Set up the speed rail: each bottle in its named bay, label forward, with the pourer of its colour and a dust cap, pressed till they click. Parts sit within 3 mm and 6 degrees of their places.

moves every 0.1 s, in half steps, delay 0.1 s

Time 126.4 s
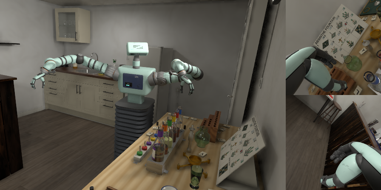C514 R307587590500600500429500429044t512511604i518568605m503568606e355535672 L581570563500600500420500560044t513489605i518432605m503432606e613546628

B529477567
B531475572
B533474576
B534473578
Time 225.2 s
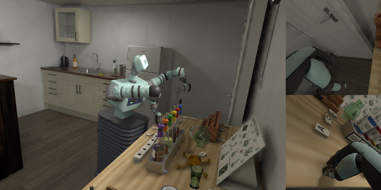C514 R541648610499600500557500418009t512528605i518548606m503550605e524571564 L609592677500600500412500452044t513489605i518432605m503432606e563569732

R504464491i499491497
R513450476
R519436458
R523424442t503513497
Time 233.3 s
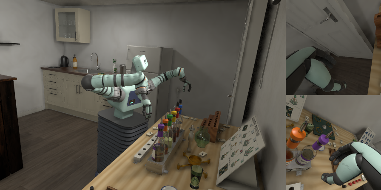C514 R507589478500600499535499406032t513517604i518562605m503561605e425554512 L609592676500600500412500452044t513489605i518432605m503432606e563569733

R436542429498510501500
R437544431498510501500
R437546431500508500500
R436546429499508498500
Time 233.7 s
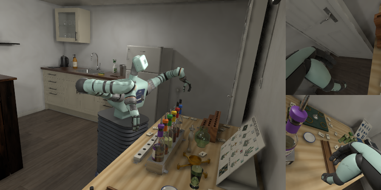C514 R494599462500600500529500404032t513517604i518562605m503561605e418559514 L609592676500600500412500452044t513489605i518432605m503432606e563569733

R437546431497510499500
R438548432498510501500
R440550431498508501500
R440550431497508499500
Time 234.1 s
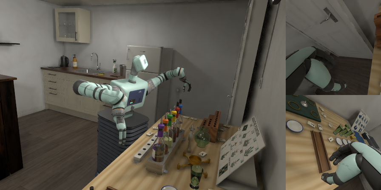C514 R480611446500600499522499402032t513517604i518562605m503561605e415562514 L609592676500600500412500452044t513489605i518432605m503432606e563569733

R441550433499510498500
R441552433500510500500
R441552433498508501500
R444552434497508499500
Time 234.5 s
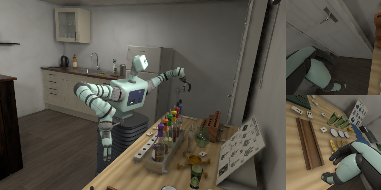C514 R465624429500600499515499401032t513517604i518562605m503561605e418565512 L609592676500600500412500452044t513489605i518432605m503432606e563569733

R448550438497508499500e537516480
R455544445497508499500
R469528460497506499500
R478518476498504501500
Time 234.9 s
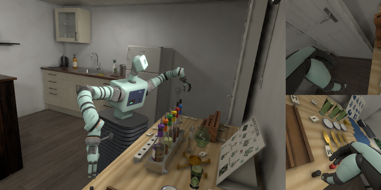C514 R457633419500600498510498400032t513517604i518562605m503561605e425569508 L609592676500600500412500452044t513489605i518432605m503432606e563569733

R489506490
hold
R501496502
hold
R501500502
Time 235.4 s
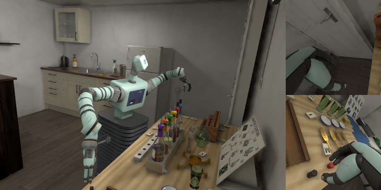C514 R455634417500600498509498400032t513517604i518562605m503561605e426570507 L609592676500600500412500452044t513489605i518432605m503432606e563569733

R502508503502500499500
R503516505
R504530507502500499500
R507544508
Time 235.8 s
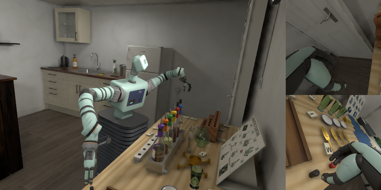C514 R456637417500600499509499400032t513517604i518562605m503561605e427572506 L609592676500600500412500452044t513489605i518432605m503432606e563569733

R506546506502500499500
R502540503t500503500i500498500m500498500
R499528503t500505500i500495500m500496500
R499518503m500496500
